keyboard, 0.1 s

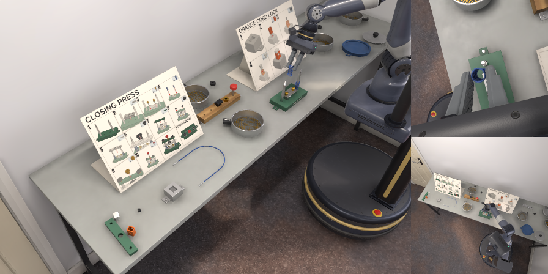R 364 864 1283, -31 90 -31, -72 -1 69, 19. Base. Camera 1060, 0 71 71, 100 0 0

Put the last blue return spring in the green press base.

> a5 f4 s4 x4
